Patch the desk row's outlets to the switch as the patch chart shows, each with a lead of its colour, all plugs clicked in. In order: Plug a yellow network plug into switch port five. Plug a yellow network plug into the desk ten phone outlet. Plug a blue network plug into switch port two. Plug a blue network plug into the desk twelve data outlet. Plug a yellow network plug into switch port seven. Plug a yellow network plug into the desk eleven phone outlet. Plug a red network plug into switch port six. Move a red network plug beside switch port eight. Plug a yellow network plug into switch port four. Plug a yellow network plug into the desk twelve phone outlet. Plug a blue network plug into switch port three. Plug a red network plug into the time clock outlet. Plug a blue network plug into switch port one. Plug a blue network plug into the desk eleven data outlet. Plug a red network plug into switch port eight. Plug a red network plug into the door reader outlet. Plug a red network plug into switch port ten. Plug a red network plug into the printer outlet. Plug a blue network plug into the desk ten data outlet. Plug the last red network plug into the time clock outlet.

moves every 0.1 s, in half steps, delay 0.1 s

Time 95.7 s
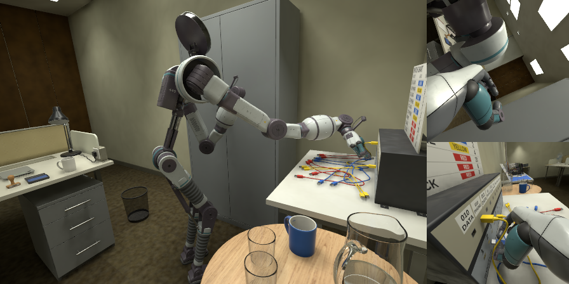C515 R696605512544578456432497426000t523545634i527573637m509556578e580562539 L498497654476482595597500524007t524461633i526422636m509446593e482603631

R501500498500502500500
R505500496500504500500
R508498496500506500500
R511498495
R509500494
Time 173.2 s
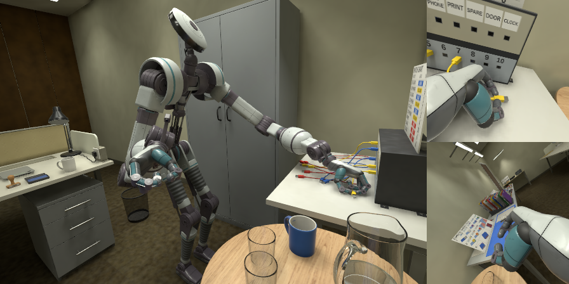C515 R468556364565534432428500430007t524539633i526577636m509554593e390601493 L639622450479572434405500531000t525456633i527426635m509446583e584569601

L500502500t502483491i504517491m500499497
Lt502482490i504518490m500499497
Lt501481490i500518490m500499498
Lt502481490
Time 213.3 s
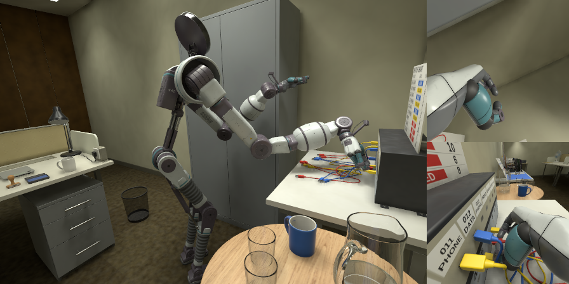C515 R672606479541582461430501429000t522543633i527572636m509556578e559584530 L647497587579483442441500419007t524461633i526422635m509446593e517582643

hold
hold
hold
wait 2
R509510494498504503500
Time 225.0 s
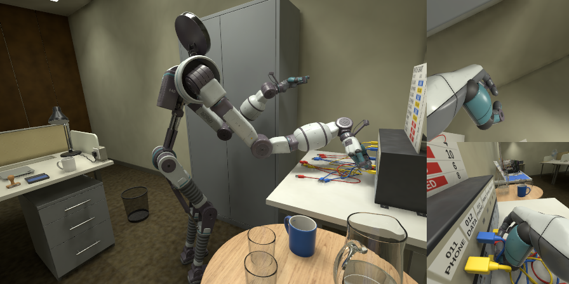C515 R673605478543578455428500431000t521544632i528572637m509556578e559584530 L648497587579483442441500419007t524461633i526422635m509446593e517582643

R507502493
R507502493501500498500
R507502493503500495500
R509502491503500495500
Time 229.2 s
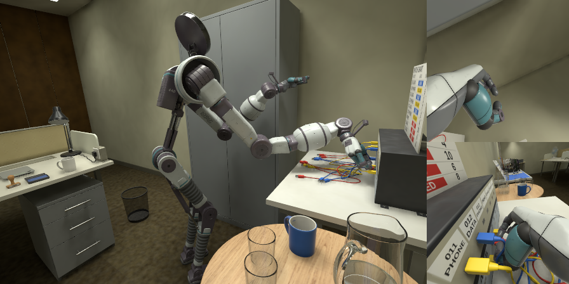C515 R674605478545577455428502431000t521544632i528572637m509556578e559585530 L647497587579483442441500419007t524461633i526422635m509446593e517582643

R508516496498500496500
R508516496497500498500
hold
hold
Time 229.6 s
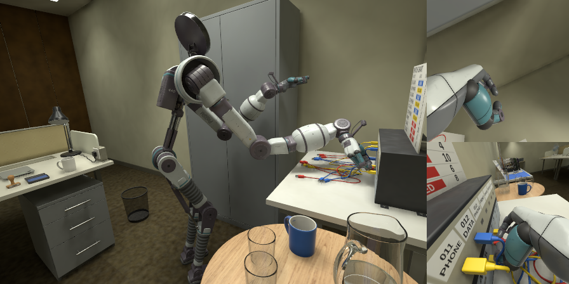C515 R674605478547575454428503431000t521544632i528572637m509556578e558585530 L647497587579483442441500419007t524461633i526422635m509446593e517582643

hold
R509510494
R509506494
R510506492
R513506492
hold
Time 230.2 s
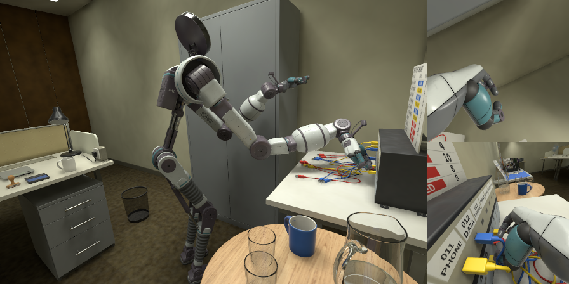C515 R674605478547575454428503431000t521544632i528572637m509556578e558585530 L647497587579483442441500419007t524461633i526422635m509446593e517582643

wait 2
R513506492t506517492i503481489m500500502
R514506490t504510496i501489493m500499507
Rt504500500i500499498m500497510
Rt505497501i500503499m500500509
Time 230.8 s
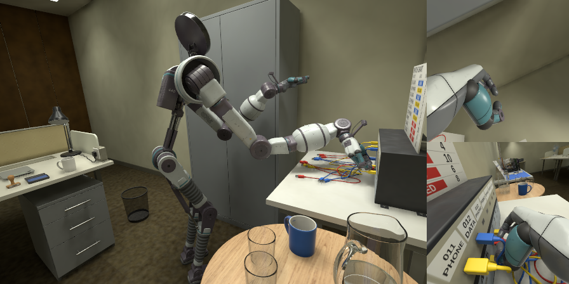C515 R674605477547575454428502431000t520544632i527573636m509555582e558585530 L647496587579483442441500419007t524461633i526422635m509446593e517582643

Rt505496501i500503499m499501510
Rt503496502m499501508
Ri499502500m500500504
R501504498i499502501
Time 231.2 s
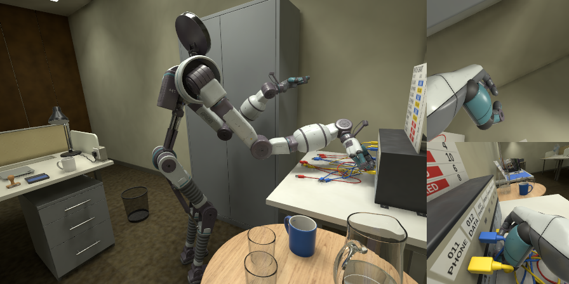C515 R675605477547575454428502430004t525541633i527575635m508554594e559585529 L648497587579483442441500419007t524461633i526422635m509446593e517582643

R491508506m500500499
R482512515502500501500t500502500i500500501
R477516518502498501500t499506500i500496501
R480518518502498501500
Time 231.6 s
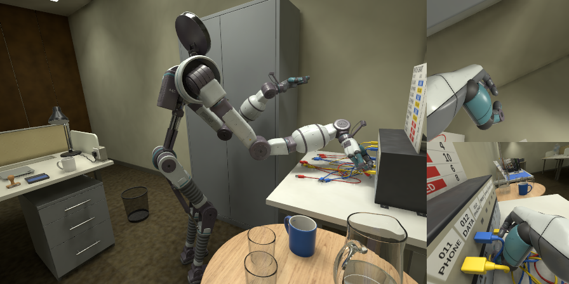C515 R673606479548575454429503430004t526541634i526576635m508554593e555587531 L648497586579483441441500420007t524461633i526422635m509446593e517582643

R488516511t498504500i501495500
R498508503t498503500i501494500
R506506499t498503500i501494500
R511506495t498504499i500494499
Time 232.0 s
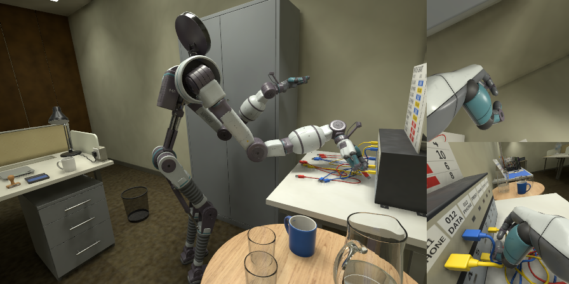C515 R671607480548575455429503430000t526547634i527569636m508554593e554588531 L648497587579483442441500419007t524461633i526422635m509446593e517582643

R513504492t499504500i501494499
R514506490t500504500i501495499
R515506493t500504500
R515508493t501505500
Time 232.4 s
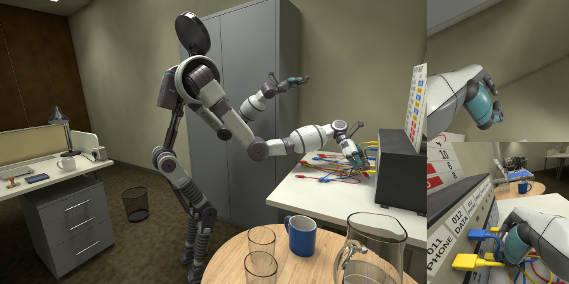C515 R673607479548575455429503429000t523550634i528565637m508554593e556587531 L648497587579483442441500419007t524461633i526422635m509446593e517582643

R513508492t501501499i500498498
R513510492t503507496i501491494m500500498
Rt504514491i503484489m500499496
Rt506519489i505479486
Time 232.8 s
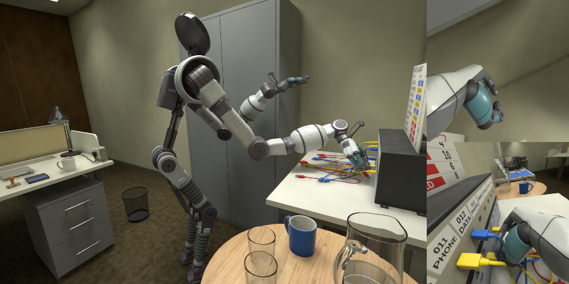C515 R674606479549575456430504429000t521552632i528566636m508554592e556587531 L647497587579483442441500419007t524461633i526422635m509446593e517582643

Rm500500496
Ri504481487m500500496
Rm500500496
R500512497m500500496
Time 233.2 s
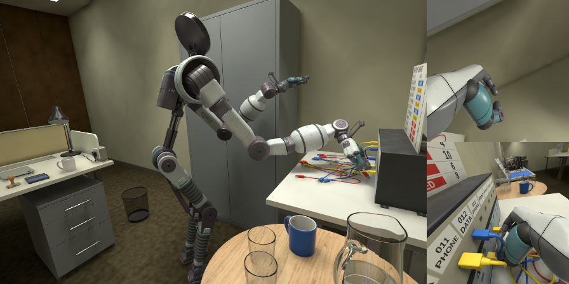C515 R674606479549575456430504429000t521553632i528565635m509554587e556587531 L647497587579483442441500419007t524461633i526422635m509446593e517582643

R489512502
R486510502t505512492i503487491m501500500
R492508504t503500498i500500497m500500505
Rt503490501i499510500m500500504
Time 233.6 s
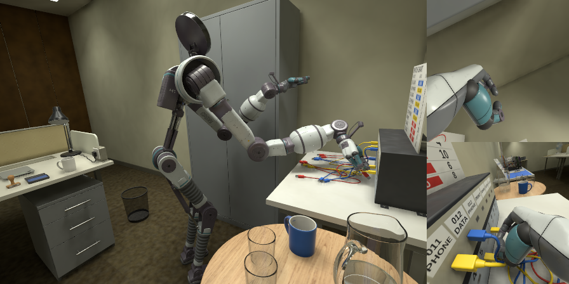C515 R671607479548575455429503429000t522552632i528564635m509554584e554588531 L648497586579483441441500420007t524461633i526422635m509446593e517582643

R500504503t502488502i499511501
Rt502487502i499508501m500500503
Rt500489502i499505501m500500505
Rt499492501
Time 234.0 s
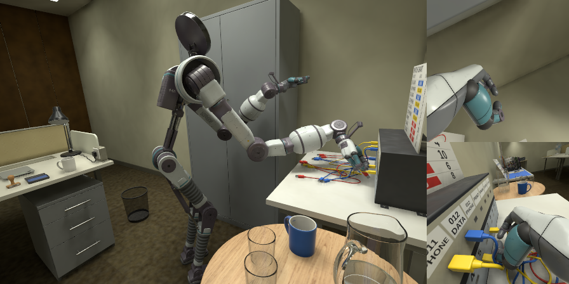C515 R671607480548575455429503429002t525542633i527574635m509554589e554588531 L648497587579483442441500419007t524461633i526422635m509446593e517582643

hold
Rt499495502i499502501
Rt499497501i499500500
R500498503t500502500i501497499m500500498
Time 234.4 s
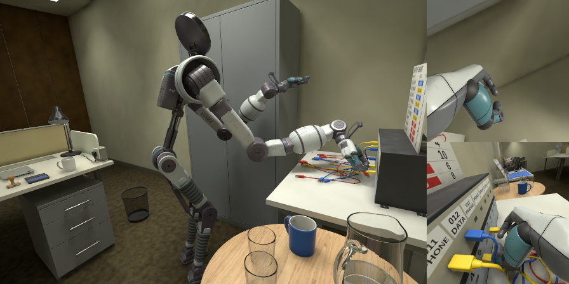C515 R671607480548575455429503429005t525539632i526576635m509554593e554588531 L648497587579483442441500419007t524461633i526422635m509446593e517582643

R495488507t500505499i501495498m500500497
R481480513t500504499
R462480523t500501500i500501500m499500500
R446482525t500497501i499506501m500500502
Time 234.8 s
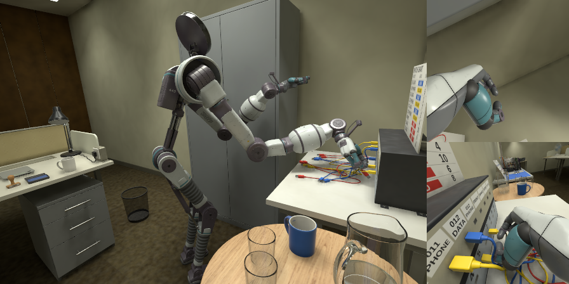C515 R668604482548575455429503429000t525543632i527571634m509554590e551590533 L648497586579483442441500419007t524461633i526422635m509446593e517582643

R435482523t500496502i499506502m500500503
R443486519i499504501e454526502
R455492512
R472498505
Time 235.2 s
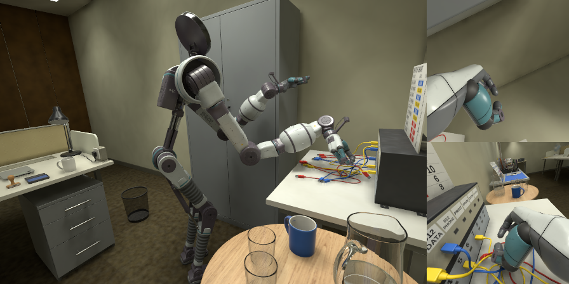C515 R656600486548575455429503429006t525539634i526577635m509554593e541596534 L648497587579483441441500420007t524461633i526422635m509446593e517582643

hold
hold
hold
R502498501
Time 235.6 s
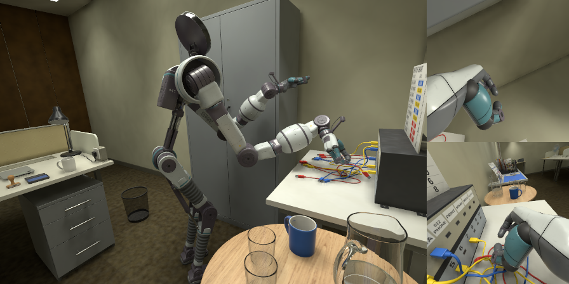C515 R653600487548575455429503430007t525539634i526578635m509554593e541596534 L648497587579483442441500419007t524461633i526422635m509446593e517582643

R511494505
R522490510
R531494515
R535500517
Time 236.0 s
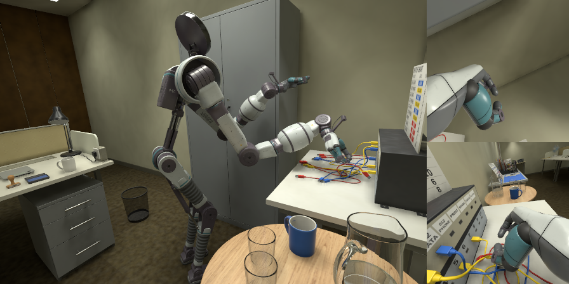C515 R657599488548575455429503430007t525539634i526578635m509554593e545594536 L648497586579483442441500419007t524461633i526422635m509446593e517582643

R524504512
hold
hold
hold
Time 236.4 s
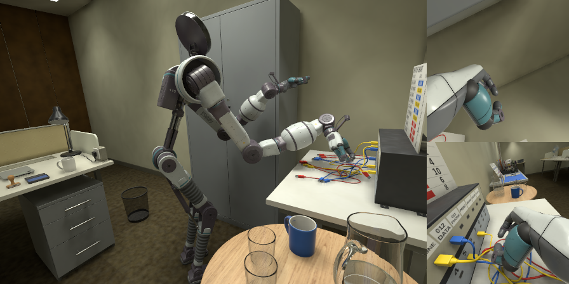C515 R661599490547575455429502430007t525539634i526578635m509554593e547592537 L648497587579483442441500419007t524461633i526422635m509446593e517582643

R505514496
R512530494
R513534492
R509528494
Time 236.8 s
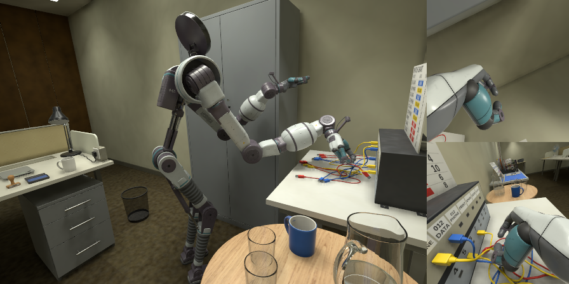C515 R662603489547575455429502430007t525539634i526578635m509554593e547592536 L648497587579483442441500419007t524461633i526422635m509446593e517582643

R502516497
hold
hold
Rt499504500i500498500
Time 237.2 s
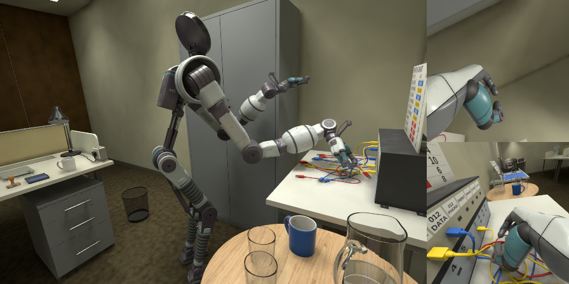C515 R663606489548575455429503430007t525539634i526578635m509554593e547592536 L648497587579483442441500419007t524461633i526422635m509446593e517582643

Rt500507499i501495500
hold
Rt500504500i501495500
Ri500495500
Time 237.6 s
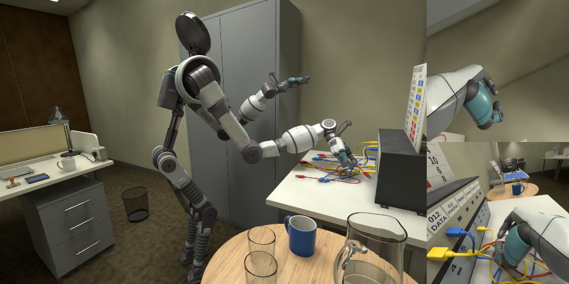C515 R663606489548575455429503430000t525545633i527573635m509554593e547592536 L648497587579483442441500419007t524461633i526422635m509446593e517582643

Rt499502500i500495500
Rt500503500i500495500
Rt500504500i501495500
Rt501504500i501495500
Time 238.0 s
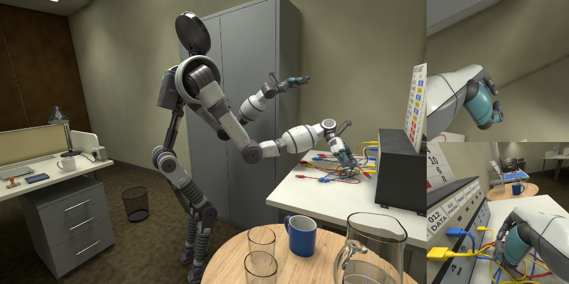C515 R663606489548575455429503430000t524548634i527567636m509554593e547592536 L648497587579483442441500419007t524461633i526422635m509446593e517582643

Rt500505500i501495499
Rt500502499i500499499
Rt501508495i501492495m500500498
Rt502516490i503485490m500500496
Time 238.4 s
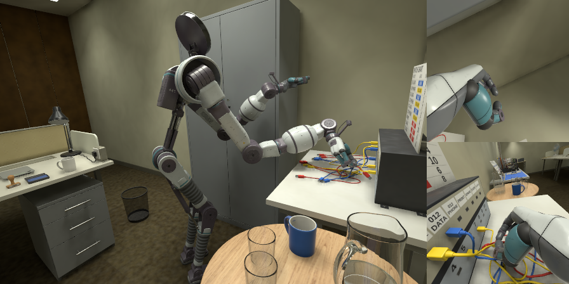C515 R663606489548575455429503430000t524549635i528566637m509554593e547592536 L648497587579483442441500419007t524461633i526422635m509446593e517582643

Rt504521487i505480486
Rm500500496
hold
R500498500t502516490i503486490
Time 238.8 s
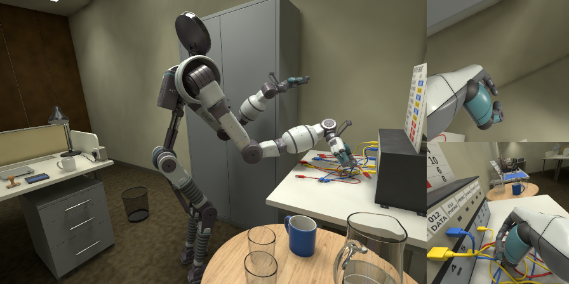C515 R663606489548575455429503430000t524549634i528565636m509554588e547592536 L648497587579483442441500419007t524461633i526422635m509446593e517582643

R499498502t501504495i501498495m500500502
R498512503t500494499i499508499m500500503
R494528505t500491500i498510500m500500505
R495526504t500490501i498510501m500500503
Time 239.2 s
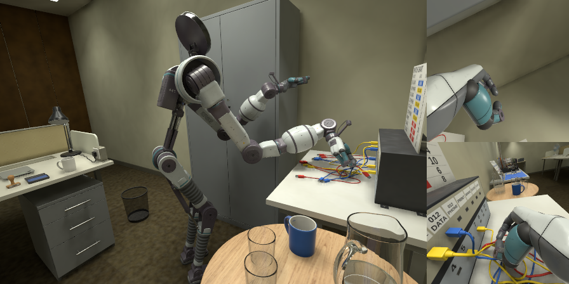C515 R662608489548575455429503430000t524547632i527570634m509554590e546593537 L648497587579483442441500419007t524461633i526422635m509446593e517582643

Rt500495501i499505501m500500503
Rt500499500i500501500m500501502
R500500500t500503500i500499500
Rt500507500i501495500
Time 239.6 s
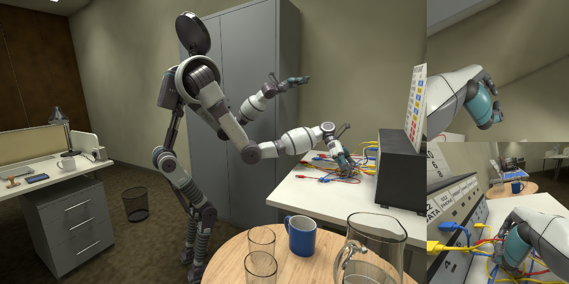C515 R662610490548575455429503430005t524540633i526577635m509554593e546593537 L648497587579483442441500419007t524461633i526422635m509446593e517582643

Rt500506500
Ri501495500
Rt500503500i500495500
Ri500495500m500500499
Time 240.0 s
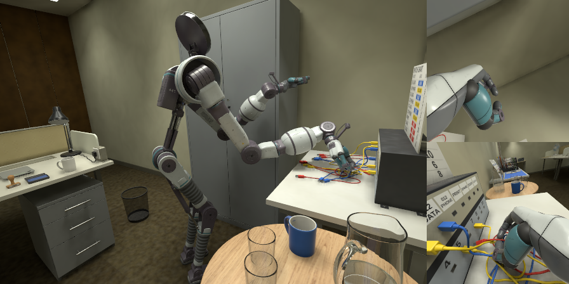C515 R662610490548575455429503430000t524546633i527571636m509555593e546593537 L648497587579483442441500419007t524461633i526422635m509446593e517582643

Rt500503500i500495500
Rt500504499i501494499
Rt500505499
Rt500503498i501497498
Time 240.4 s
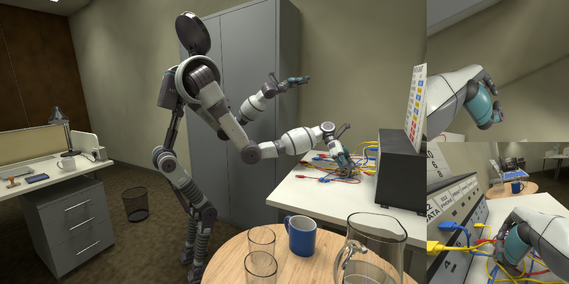C515 R662610490548575455429503430000t524548634i527567637m509555592e546593537 L648497587579483442441500419007t524461633i526422635m509446593e517582643

Rt501510494i502490494m500500498
Rt502517490i503483489m500499496
Rt503520488i504481487
Ri503483489m500500496
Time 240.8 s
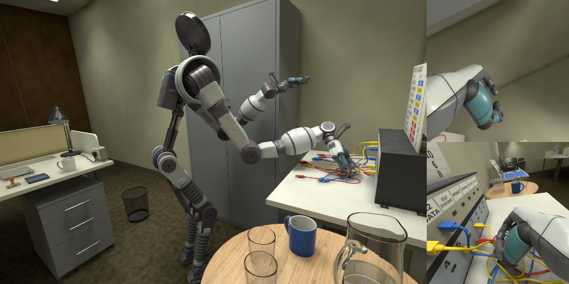C515 R662610490548575455429503430000t525551633i529564634m509554590e546593537 L648497587579483442441500419007t524461633i526422635m509446593e517582643

Rm500500496
Rm500500496
Ri503483489m500500496
Rm500500496
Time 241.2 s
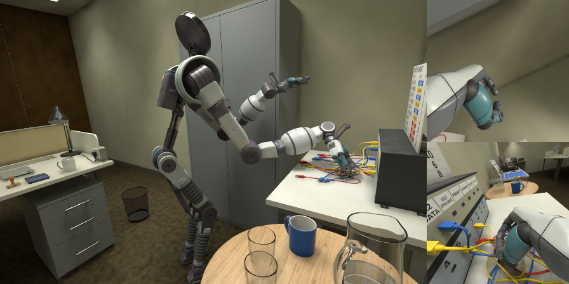C515 R662610490548575455429503430000t524551632i529564634m509554585e546593537 L648497587579483442441500419007t524461633i526422635m509446593e517582643

Rt503517490i503484490
Rt501509494i501492494m500500502
Rt500497499i499505499m500500508
Rt500489501i498512501m500500510
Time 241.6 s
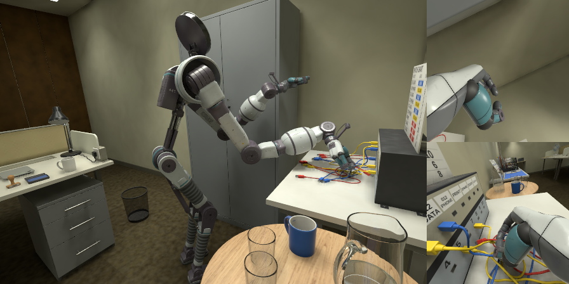C515 R662610490548575455429503430000t524550632i528565634m509554583e546593537 L648497587579483442441500419007t524461633i526422635m509446593e517582643

Rt500488502i498513502
Rt501490502i499510502
Rt500497500i499503500m499501503
Ri500499500
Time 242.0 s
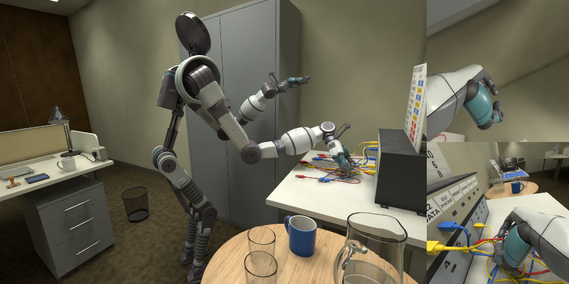C515 R662610490548575455429503430008t524538634i526579636m509554592e546593537 L648497587579483442441500419007t524461633i526422635m509446593e517582643

Rt500502500
Rt500501500
hold
hold
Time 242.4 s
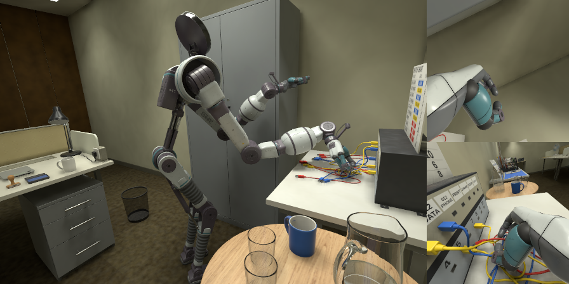C515 R662610490548575455429503430006t524539633i526577636m508555594e546593537 L648497587579483442441500419007t524461633i526422635m509446593e517582643

R501504498m501500500
R500506497t500501500i500498500
R500504497t500504500i501495500m500500499
Ri501495500
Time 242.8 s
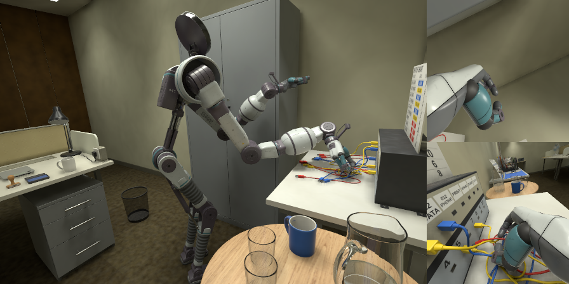C515 R662611489548575455429503430005t524540633i526576636m509555594e546593537 L648497587579483442441500419007t524461633i526422635m509446593e517582643

Rt500504500i501495500
Rt500503500i500495500
Rt500503500i500494500
Rt500504500i501494500
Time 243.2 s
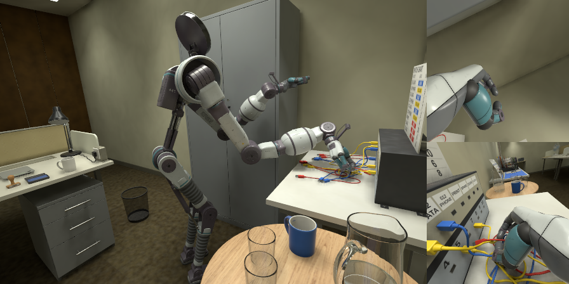C515 R662611489548575455429503430000t524544633i527570636m508554593e546593537 L648497587579483442441500419007t524461633i526422635m509446593e517582643

Rt500504500i501494499
Rt500505499i501494498
Rt500501499i500498499
Rt501508496i502491495m500500498
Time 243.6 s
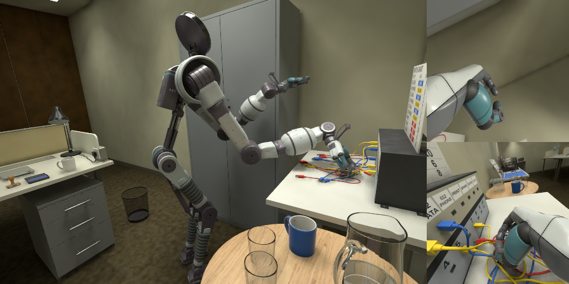C515 R662611489548575455429503430000t524546634i528566637m508554593e546593537 L648497587579483442441500419007t524461633i526422635m509446593e517582643

Rt502515491i503485490m500499496
R500498500t503520488i504481486
R497484500t502519489i503482487m500500496
R494466498i503483489m500500496e500502493
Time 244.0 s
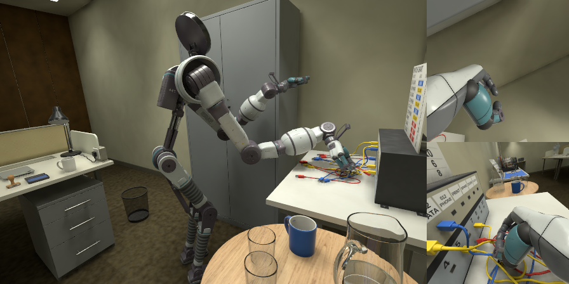C515 R662610489548575455429503430000t525550632i529563634m508554589e546593537 L648497587579483442441500419007t524461633i526422635m509446593e517582643

R492458497m500500496e501500491
R492458497m500500496
R493456500m500500496
R493460500m501500496
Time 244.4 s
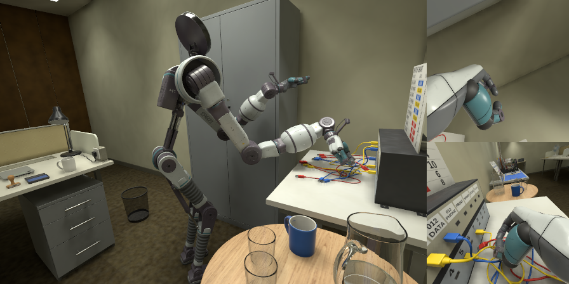C515 R660601489548575455429503430000t525550632i528563635m508554584e546593536 L648497586579483441441500420007t524461633i526422635m509446593e517582643

R496476499
Rm500501498
Rm500501498
Rm500502498
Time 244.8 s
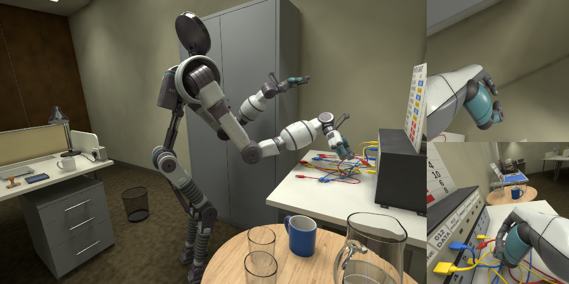C515 R659597489548575455429503430000t525550632i528563635m509555580e547593536 L648497587579483442441500419007t524461633i526422635m509446593e517582643

hold
R493496500
R478484497500504500500
R461476490500508500500
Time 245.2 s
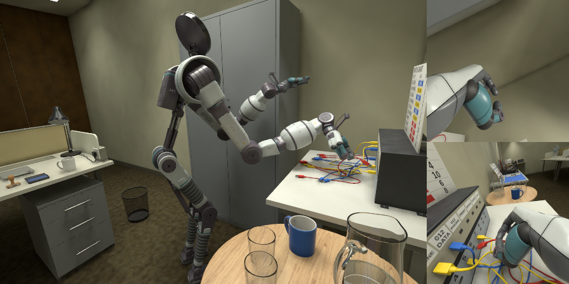C515 R658596489547575455429503430000t525550632i528563635m509556578e546593536 L648497587579483442441500419007t524461633i526422635m509446593e517582643

R448482473500510500500
R442498457500510500500
R444518444500510500500e465522470
R455534442500510500500
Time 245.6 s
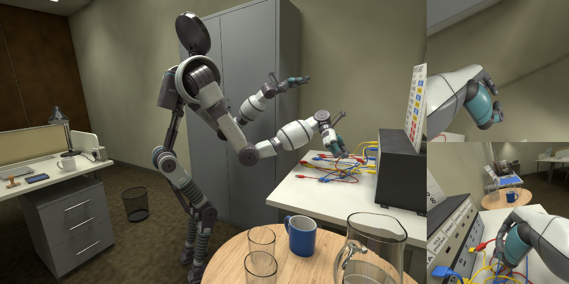C515 R647594482545575452424503435000t525550632i528563635m509556578e539597532 L648497587579483441441500420007t524461633i526422635m509446593e517582643

R470552452499510502500
R483564469499508502500
R489566488
R490560500500502500500
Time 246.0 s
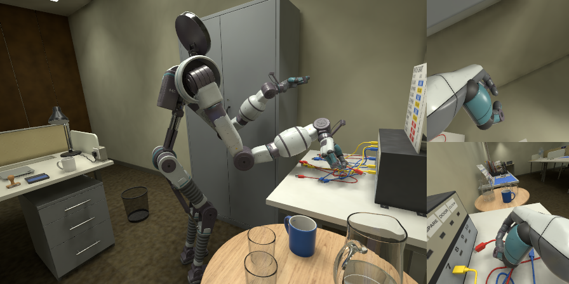C515 R641606472541575449420503440000t525550632i528563635m509556578e533600530 L648497586579483442441500419007t524461633i526422635m509446593e517582643

R490550508
R490540508e480508501
R487534508e481508499
R490526508
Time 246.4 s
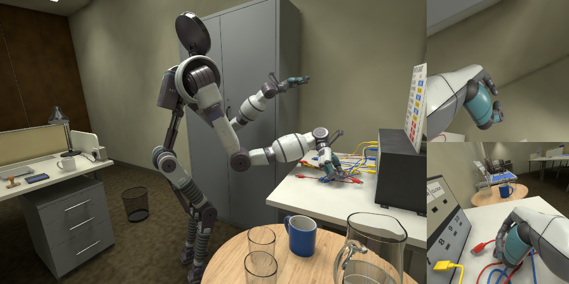C515 R638616474541575448420502440000t525550632i528563635m509556578e529602531 L648497587579483442441500419007t524461633i526422635m509446593e517582643

R497512505
R499504502
hold
hold
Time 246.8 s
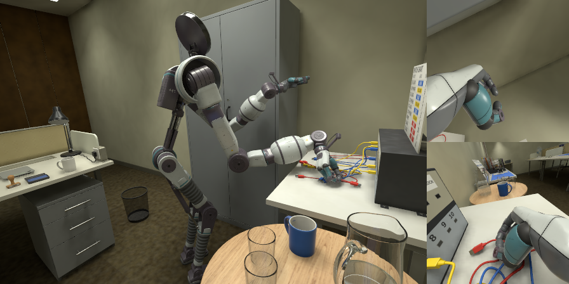C515 R637619474541575448420503440000t525550632i528563635m509556578e528602531 L648497587579483442441500419007t524461633i526422635m509446593e517582643

R498500499
R487500498
R475500494
R470504491
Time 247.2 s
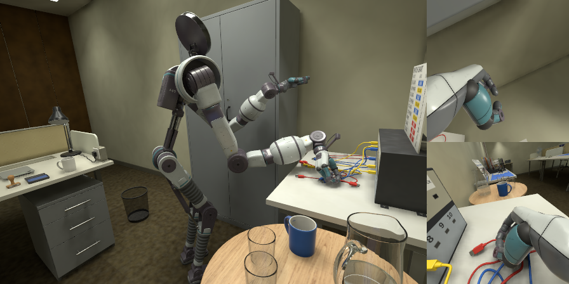C515 R634619474541575449420503440000t524550632i528563635m509556578e525603531 L648497587579483442441500419007t524461633i526422635m509446593e517582643

R472506491
R485504494t502511494i502490493m500499503
Rt500499499i499504498m500499507
Rt500490502i498513500m500497511
